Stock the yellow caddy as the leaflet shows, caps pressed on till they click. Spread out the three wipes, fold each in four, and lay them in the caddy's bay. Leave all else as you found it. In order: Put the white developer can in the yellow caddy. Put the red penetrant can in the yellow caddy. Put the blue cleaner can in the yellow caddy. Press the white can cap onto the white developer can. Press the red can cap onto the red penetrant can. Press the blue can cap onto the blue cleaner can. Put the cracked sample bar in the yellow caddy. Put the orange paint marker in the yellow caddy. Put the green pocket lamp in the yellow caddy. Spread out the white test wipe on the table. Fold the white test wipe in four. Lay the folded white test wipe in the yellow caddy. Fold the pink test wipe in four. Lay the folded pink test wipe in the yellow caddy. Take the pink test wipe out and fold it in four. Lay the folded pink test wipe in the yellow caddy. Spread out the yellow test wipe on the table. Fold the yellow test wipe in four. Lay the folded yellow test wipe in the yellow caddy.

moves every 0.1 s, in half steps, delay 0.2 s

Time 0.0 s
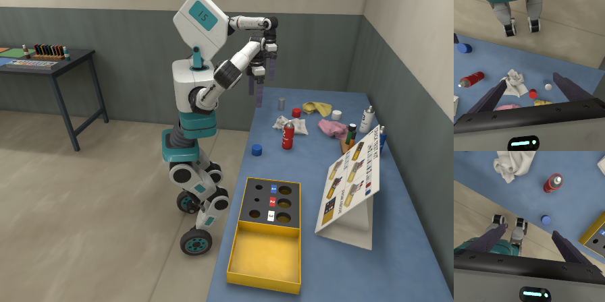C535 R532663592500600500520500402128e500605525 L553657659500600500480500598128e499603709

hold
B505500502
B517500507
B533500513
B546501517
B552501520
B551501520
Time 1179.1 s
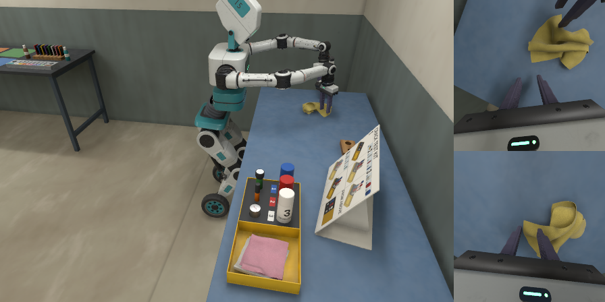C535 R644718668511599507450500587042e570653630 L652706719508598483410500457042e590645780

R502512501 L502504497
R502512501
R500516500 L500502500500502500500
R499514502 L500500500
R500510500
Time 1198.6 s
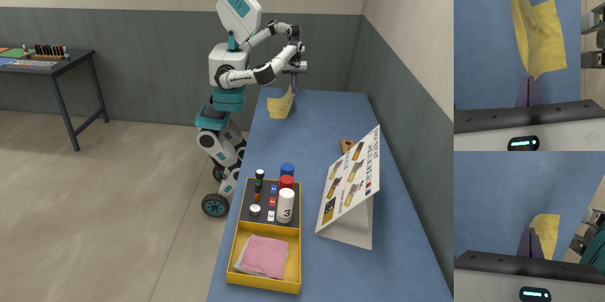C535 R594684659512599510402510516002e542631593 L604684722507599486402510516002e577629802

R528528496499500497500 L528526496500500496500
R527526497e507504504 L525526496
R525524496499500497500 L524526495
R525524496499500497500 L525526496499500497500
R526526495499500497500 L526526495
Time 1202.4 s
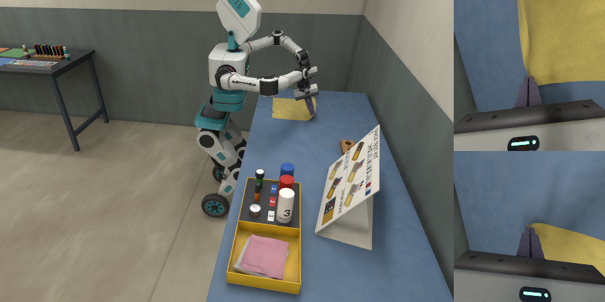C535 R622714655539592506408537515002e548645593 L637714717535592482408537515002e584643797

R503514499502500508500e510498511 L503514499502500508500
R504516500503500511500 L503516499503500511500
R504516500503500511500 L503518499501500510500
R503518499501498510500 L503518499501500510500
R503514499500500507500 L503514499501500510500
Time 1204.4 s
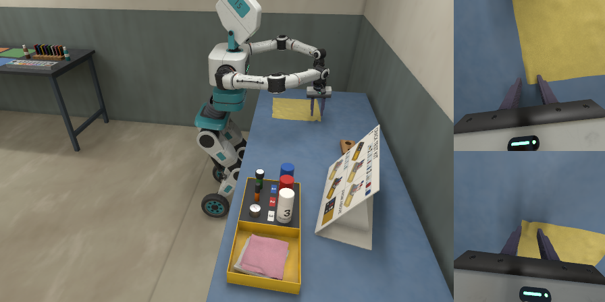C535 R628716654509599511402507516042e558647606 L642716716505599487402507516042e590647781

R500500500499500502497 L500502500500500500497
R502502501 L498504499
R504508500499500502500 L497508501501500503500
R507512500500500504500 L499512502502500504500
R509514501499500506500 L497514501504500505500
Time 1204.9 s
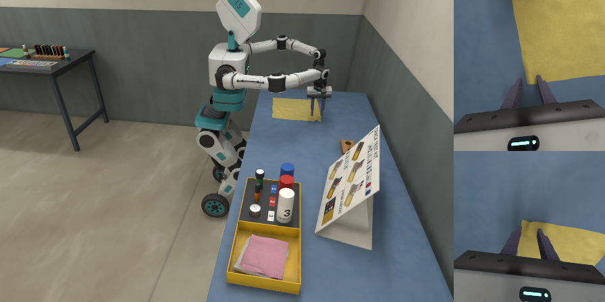C535 R628716654508599511401506516039e559647607 L642716716504599487402506516039e590647781

R509516501499500506500 L496516502503500506500
R509516501497500505500 L496514502503500506500
R507512500497500505500 L497512501504500505500
R506510501498500503500 L499510502
R504512500 L499512502502500501500
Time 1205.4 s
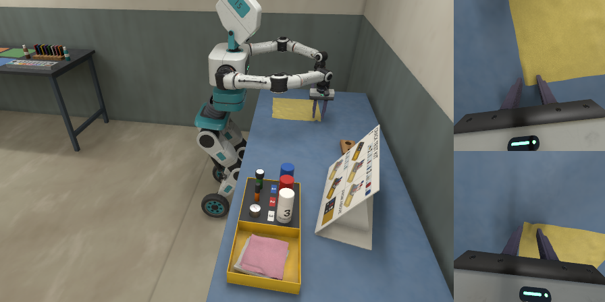C535 R630720654502600509401501516039e563650612 L641720716499600491401501516039e591649777

R502514501 L499516502
R501514498 L500516500
R499512497 L502510501
L502506501
R500506500
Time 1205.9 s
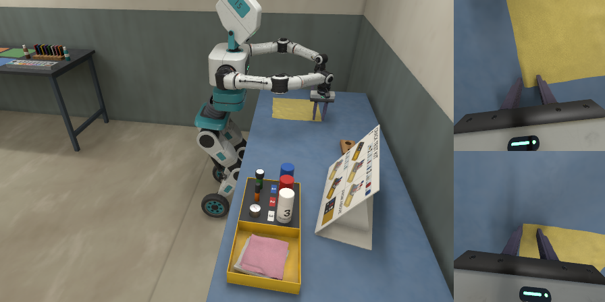C535 R631723654502600509401501516039e563651613 L641723716498600491401500516039e591650777

hold
hold
R496506500500500500490 L497506501500500500492
R493506500500500500490 L493506500500500500484
R490506501499500502490 L490504501
R490506501 L490506501500500500490
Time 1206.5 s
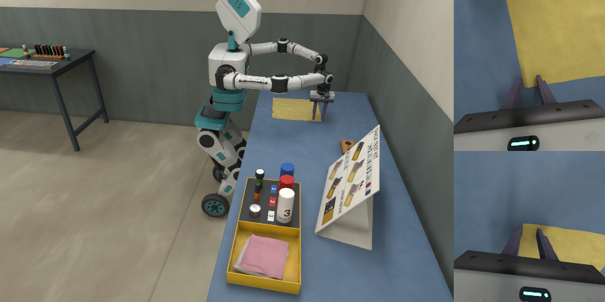C535 R630723654502600509401501516039e563651613 L640723716498600491401500516039e591650778

R492506502500500500490 L492506502500500500490
R490506501500500500490 L492504502500500500490
R490506501502500501491 L489506503500500500490
R488506500502500501491 L489506503500500500490
R493506500500500500495 L494506503500500500490
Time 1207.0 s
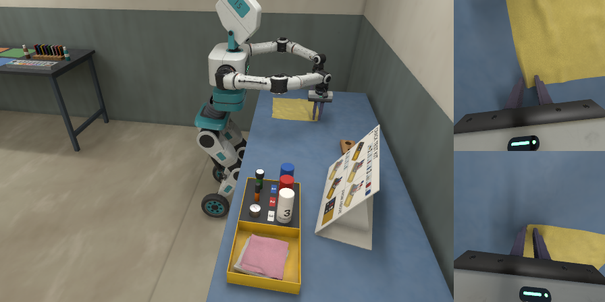C535 R628723655502600509401500516010e562651611 L638723717499600491401500516023e590650780

R497506501500500500495 L497506501500500500491
L497506501500500500491
L500506500499500502491
L500506500499500502495
L500506500502500501495
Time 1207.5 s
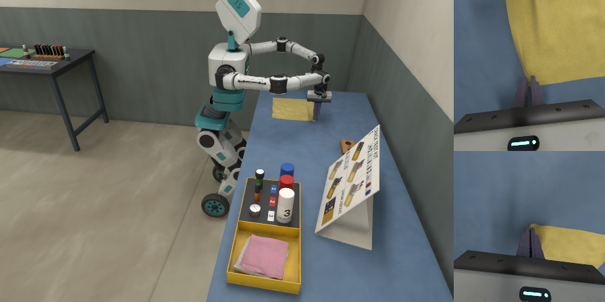C535 R627723655502600509401501516002e561651610 L637723717499600491401500516010e590650781

hold
hold
hold
R497502501 L497500501
R495496501 L495496501
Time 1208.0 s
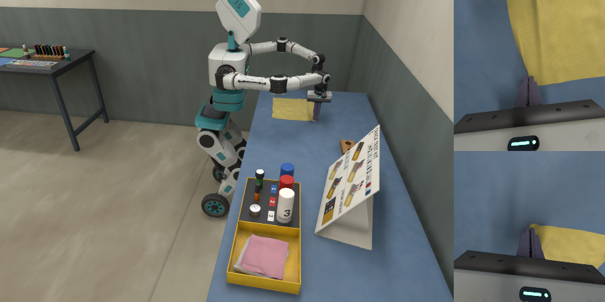C535 R627723655502600509401501516002e561651610 L637723717499600491401500516002e590650780

R495486501 L495486501
R492476502 L492476502
R486470501 L486470501498500499500
R480468502498500499500 L480468502e492472518
R476466505499500497500 L476464505499500497500e491470520
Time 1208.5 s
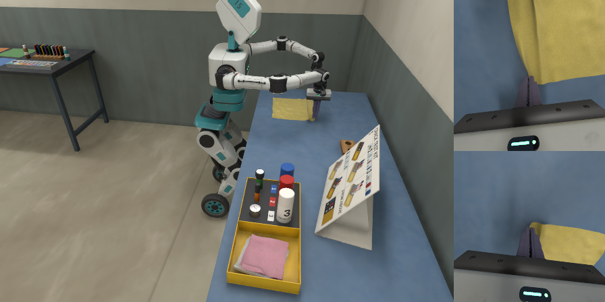C535 R625719655502600509401500516002e560648608 L635719717499600491401500516002e590647783

R474464505499500497500 L474464505e490476522
R469462505499500497500 L471462506500500496500e490480524
R466462506499500497500 L466464506500500496500
R464466507499500495500 L464468507500500496500
R461472507497500494500 L462472506501500494500
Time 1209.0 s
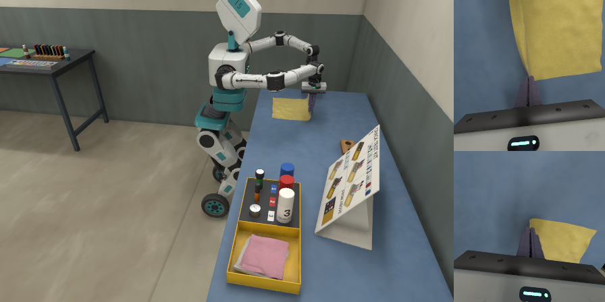C535 R617709656505600508401504516002e556642603 L627709719503600491401504516002e587641790

R459474506497500494500e478476482 L459472506502500492500
R458476505497500494500e479476485 L458474508500500493500
R458476505497500494500 L458474508500500493500
R458476508497500494500 L459478506501500494500
R459482506497502494500 L459484506502500492500
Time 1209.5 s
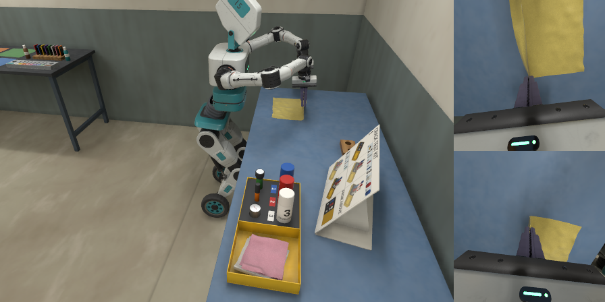C535 R606701658513599505402512516002e549637597 L616701721510599491402512516002e582636797

R459492506497502494500 L459490506502500492500
R461502507497500494500 L459502506501500494500
R461512507497500494500 L461512507500500493500
R462520506495500493500 L464520507501500491500e490492513
R464522507495500493500 L462522506502498492500
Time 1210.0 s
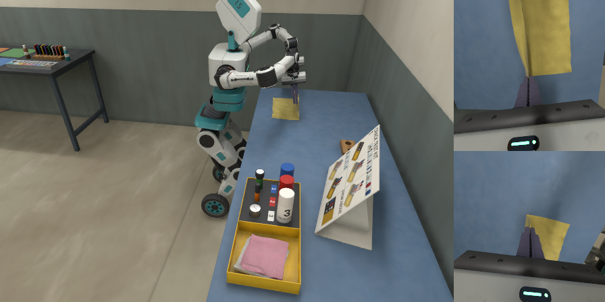C535 R594700660520598502403520516002e544635593 L605700722518598492403520516002e579633802

R464522507497500494500 L462522506502498492500
R462522506497500494500 L463522508501500491500
R464524507497500494500 L465524508500500493500
R468524507497500494500e501496503 L467524504501500494500
R475524504497500494500 L472524504501500494500
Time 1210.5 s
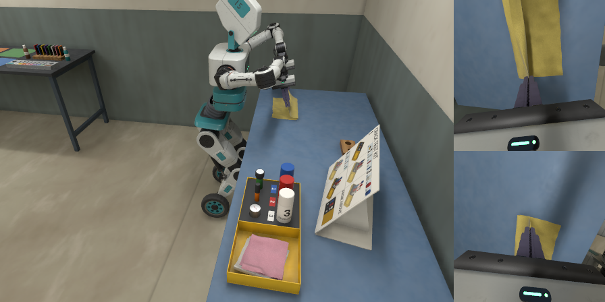C535 R584706662528596498405528516002e543635592 L594706724527596493405528516002e578632803

R477522503497502494500 L476522505501500494500
R477522503498502496500 L479522504500500496500
R479522504498500496500 L480522502500500496500
R482520503499500495500 L482520503500500496500
R483516502 L484516504500500496500
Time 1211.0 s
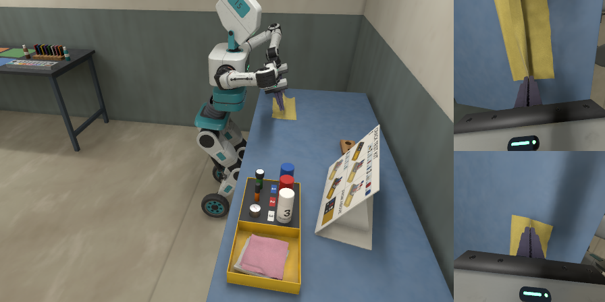C535 R578712663533594495407533516002e544635593 L588712725532594494407533516002e579634802

R487512502499500497500 L489512503
R495508501 L493508500501500498500
hold
hold
hold
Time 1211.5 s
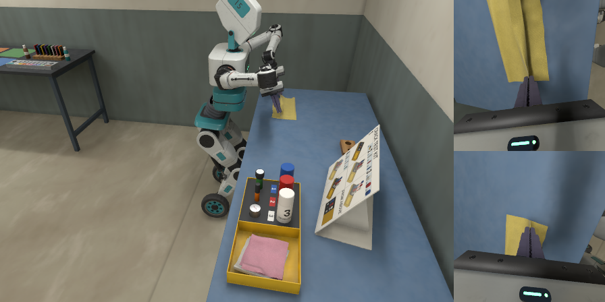C535 R575715663536593495408536515002e545637594 L585715726535593494408536516002e580634800

R497502501 L499502502
R496506500 L497508501498500499500
R493512500498500499500 L493512500
R493514500 L492514502499500497500
R492516502 L492514502
R492514502501500498500 L493514500
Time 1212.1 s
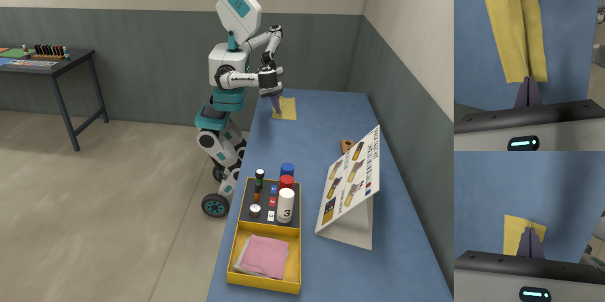C535 R574717663536593494408536515002e546637594 L584717726536593493408537515002e581636800

R495512501 L495512501
R497508501498500499508 L496508500500498500508
R495506501499500502500 L495506501
R493504500501500503518 L492504502501500503518
R490502501501500505500 L490500501501500505500e498492499
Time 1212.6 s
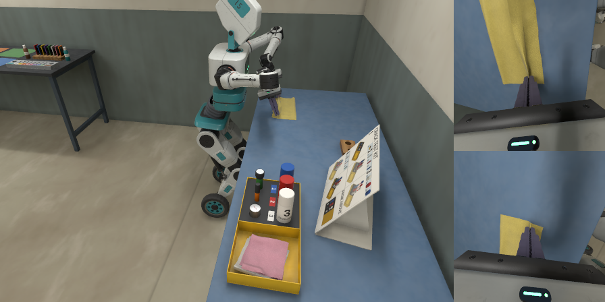C535 R572720664537593494408537515002e548639595 L582720726536593494408537515002e582637799

R487500502502500508510 L488500500502500508520
R486500501503500511500 L487500502503500511500
R485500503502500513500 L486500504502500513500
R485496503501500514500 L485498503501500514500
R486492504501500514500 L485492503501500514500
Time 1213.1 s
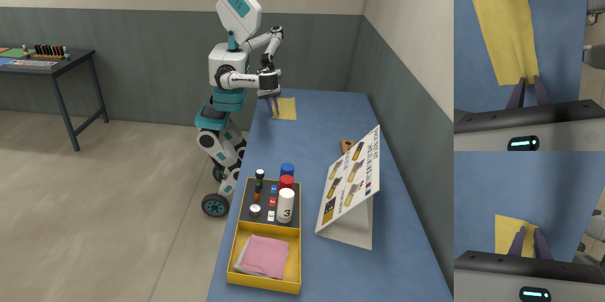C535 R569721664529596495406529516025e547639594 L579720727528596495405529515024e582636799

R495482501503500511500e490486497 L493482500502500513500
R505472499504500509500 L505472499502502508500
R521470496502500508500 L523470497501500505500
R534474494 L535474495501500505500
R526484495499500502500 L525484496
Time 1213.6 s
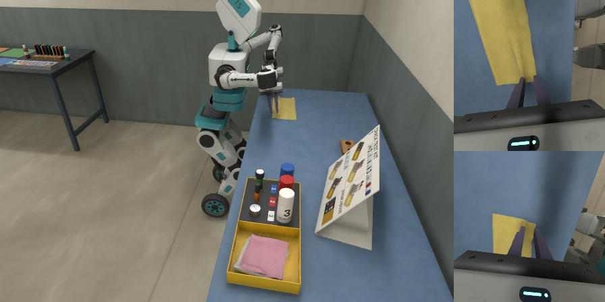C535 R569715664518598497403518516025e544637593 L579715727519598497403519516024e580635802

R510494499 L508494498
hold
R500500500
hold
hold
R504502500502500504483 L505502499500500504484
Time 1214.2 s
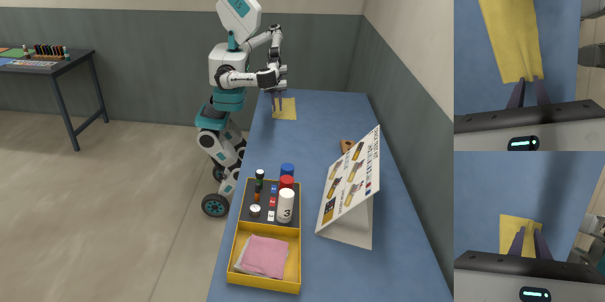C535 R572713664517598497403518516025e545636593 L582713726517598497403517516024e580634802

R511506502506500510500 L509506496498500511500
R515508502505500515500 L514508492498500515500
R517508503507500516500 L517508491499500518500
R519506504507500516500 L517506491499500518500
R520506502507500516500 L517506491499500518500
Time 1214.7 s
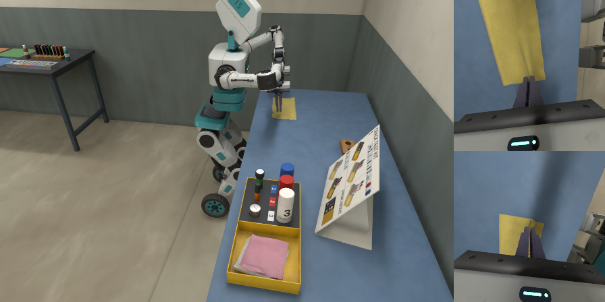C535 R575714664508600501402507517005e545639593 L585714725507600496402507516005e581637802

R517508503507498516500 L517508491497500517500
R517508503507498516500 L517508491497500517500e506506490
R519506504507500516500 L517506491500502516500e509506484
R520506502507500516500 L517506491500502516500
R518508501509500517500 L516508493497500517500
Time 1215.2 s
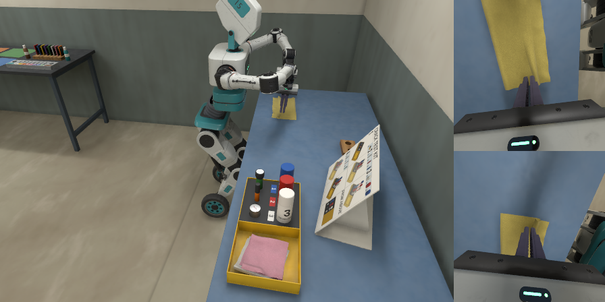C535 R580716665492599508402491516005e549643595 L590716722490599495402491517005e583641799

R517508503508500514500 L516508493497500517500
R512508503506500510500 L511508493499500513500
R509510501503500506500 L507510495500500507500
R503514499 L503512499
R500514500 L502514501
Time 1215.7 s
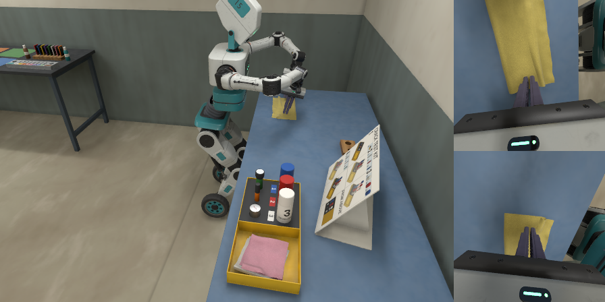C535 R584718665480597514404478515005e552647597 L593718720476597494404478517005e585645795

R500514500 L500514500
R500514500 L500514500
R500512500 L500512500
R500508500500500500508 L500508500500500500508
L500504500
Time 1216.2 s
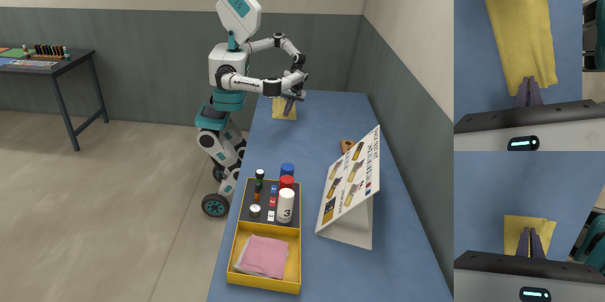C535 R584722665480597514404478515005e552649597 L593722720476597494404478517005e586647795

R500504500499500497516 L500504500498500499515
R497504501498500492500e492490493 L497504501498500492500
R495506501498502487508 L495504501498498487520
R491506499498502487500 L492506502498498487500
R491506499499500490507 L492506502499500490508
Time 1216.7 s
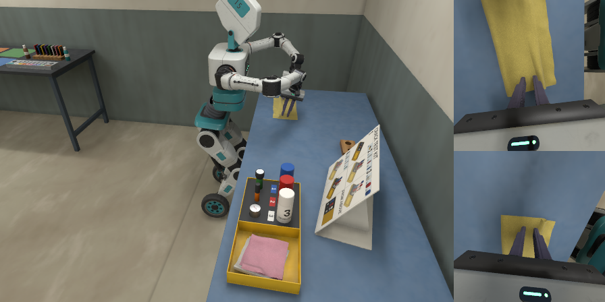C535 R584722666486598513403484515028e551647596 L593722720482598492403483517028e585646797

R490506501500500493500 L489504503500500493500
R490506501499500495508 L492504502499500495507
R488504500 L491504504498500496500
R490504501499500497507 L491504504499498497507
R490504501 L492504502501498498500
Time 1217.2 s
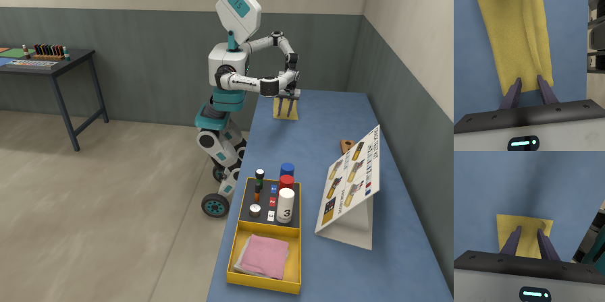C535 R582722666493599512402491515044e549646594 L591722721490599491402491517043e584645799

R490504501501500498507 L492504502501500498508
R490504501 L490504501
R492504502498500499508 L490504501498500499507
R490504501 L489504503
R490504501500500500507 L491504504500500500508
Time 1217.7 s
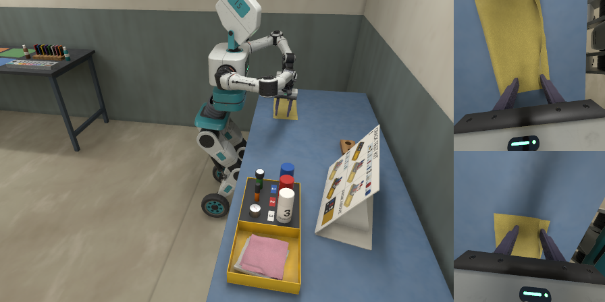C535 R579722666496599511401495516066e547646593 L588723721493599490402495517065e583644801

R490504501 L489502503
R491504499500502500507 L492504502500500500507
R488504500 L492504502
R490504501 L490502501
R490502501 L490502501
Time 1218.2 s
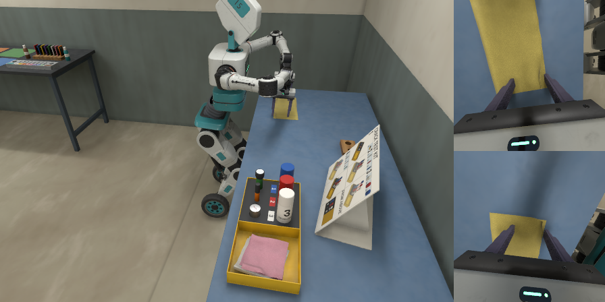C535 R577723667498599511401496516080e546646592 L586723722494599490402496517080e582644802

R490502501 L492502502
R493494500 L494494503e497490501
R497482501500500500500 L496482502
R500468500 L498468499500500500500
R500458500 L500458500
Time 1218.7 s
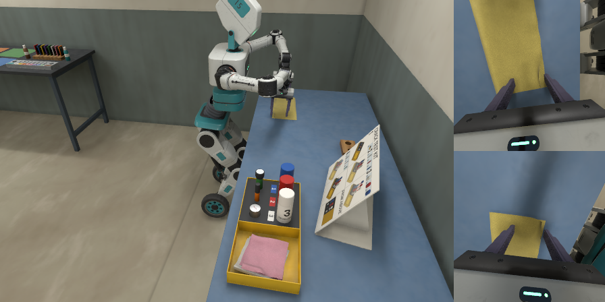C535 R575721667498599511401496516080e546645591 L584721722494599490402496517080e581642803

R500450500 L500450500
R499450502e494472503 L500450500
R499468502 L500468500
hold
hold
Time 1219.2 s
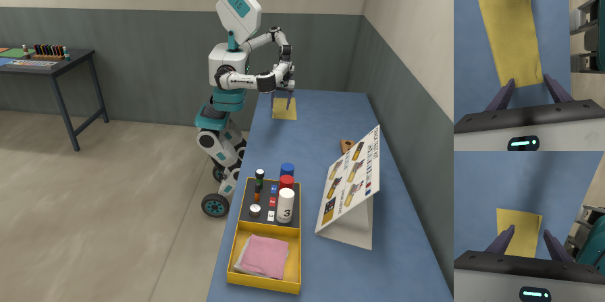C535 R575709667498599511401496516080e544639592 L584709722494599490402496517080e580638803

L500500500
R500500500 L500500500
Le504514500
Le509532501
Le510544503
Le510548499
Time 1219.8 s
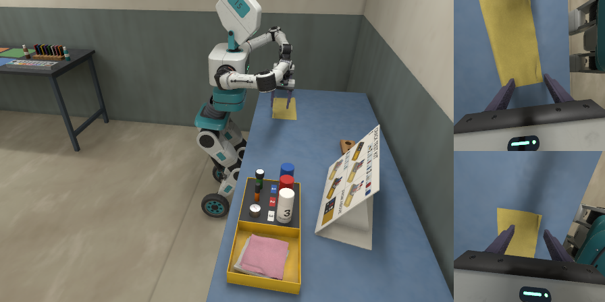C535 R575709667498599511401496516080e544639592 L584709722494599490402496517080e581641803

R498500499500498500462 L503500499500498500462e507534495
R499500497498492499500 L504500498503492499500e506514494
R499500497498484499500 L506500497503484499500
R497500498497476498500 L511498497504476500500
R493500496495470497500 L515498497507470500500
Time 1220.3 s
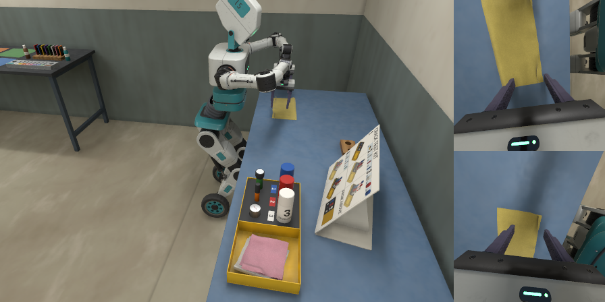C535 R575709667498599510401497512070e544639592 L585709722495599491401496513068e583648803

R492500493495466497500 L516498496507466500500
R494500494494464499500 L519498495505464499500
R494498494492464498500 L519496495507464500500
R494498494493464496500 L518496497507464500500
R494500494495464497500 L517498494507464500500
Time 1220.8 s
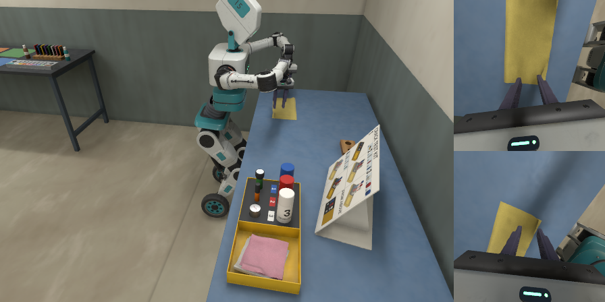C535 R573709666498600505402499481042e546639593 L589709721497600495402496482042e584646798

R494500494495464497500e501492505 L517498494507464500500
R496500495493464496500 L517498494507464500500
R496500495493464496500 L516498493505464499500
R495500497496464495500 L514498487504464500500
R495502497498464496500 L516500481505464503500
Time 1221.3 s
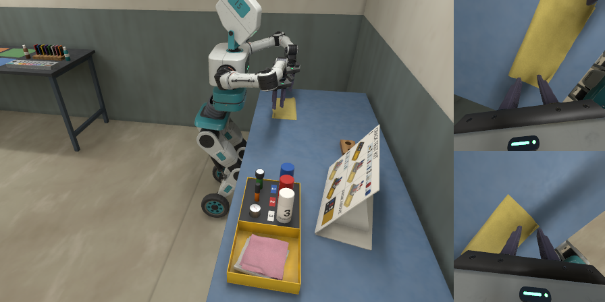C535 R572709664501600498414500449042e546638594 L594708719497600501414498449042e586644792

R498504496498466496500 L514502476504464505500
R498504499498466496500 L513502473504464505500
R497504501497464494500 L513502473504464505500
R496504500497464494500 L514502471502464504500
R496504500498464496500 L515502470502464504500
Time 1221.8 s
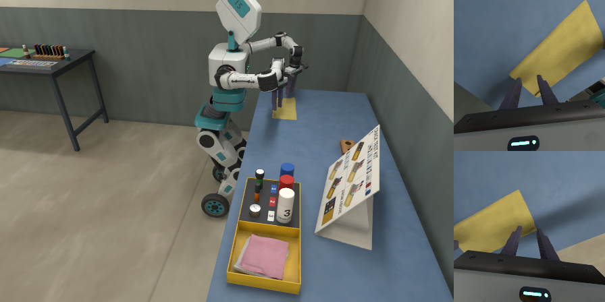C535 R571710663506600497436502423042e546639593 L598708713492600504437499422042e589643783

R498504499498466496500 L513502470502464504500
R498504499499466495500e492500493 L513502470502466504500
R497504501499468495500 L511504465502468504500
R497504501499474497500 L506504457502472504500
R500506500499480497500 L500506449503480502500
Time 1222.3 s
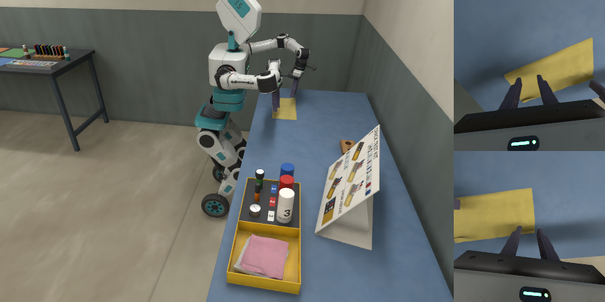C535 R570711663513599498466502406042e544640592 L602708705487599504467499406042e590643773

R500506500500486500500 L495508437502488501500
R500504500502492501500 L490508429500494500500
R501504498503496499500 L488508426499496497500
R500504500501496498500 L486508425499496497500
R500506500500496500500 L487508427
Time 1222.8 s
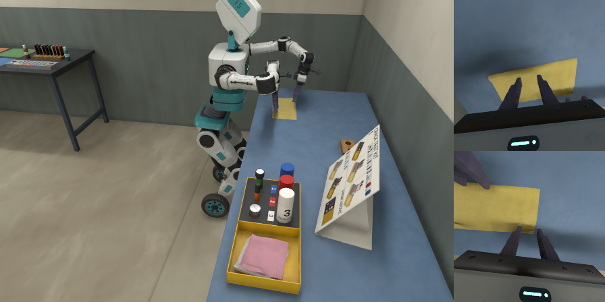C535 R570712663514599500480503402042e543642590 L601710689484599504481501402042e590644756

R502506501500496500500 L487510430500498500500
R503506499 L486512436501498498500
R501508498500498500500 L486512445501498498500
R500510500 L485512454
R502510501 L484512460501500498500
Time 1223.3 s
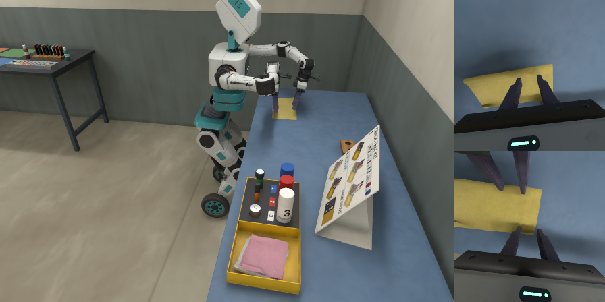C535 R570713663514599501483503401042e543643590 L597713671485599505483502401042e586646740

R503508499 L486510464
R501506498 L488508472
R500506500 L492506482500500500500
L496504491e495512488
Le500510496
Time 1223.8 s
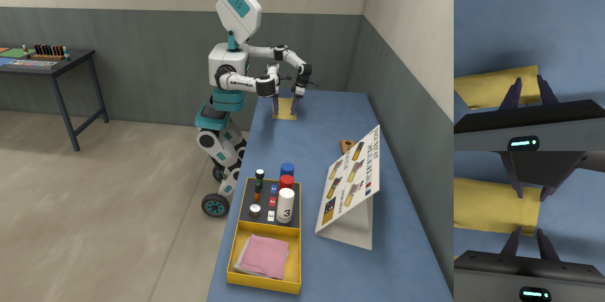C535 R571716663514599501484503401042e544644590 L593716660485599506484503401042e580649727

hold
hold
R503528499500500500492 L503528499500500500492
R504552500500500500484 L504552500500500500484
R504540505 L502540504
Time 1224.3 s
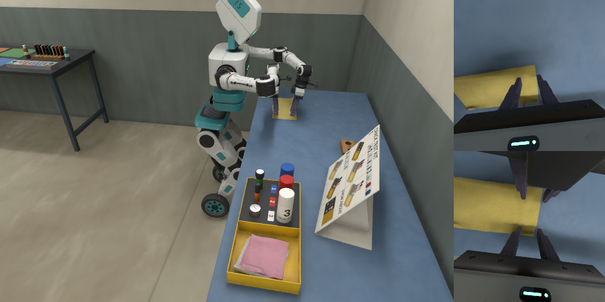C535 R571717663514599501484503401042e544646590 L593717659485599506484503401042e580651727

R502512508501500498476 L502512508500500500488
R502504508 L501506510
R500504507500500500490e506492506 L503504511500500500491
R500504507499500502491 L503504511500500500491
R500506507499500502495 L503504511502500501495
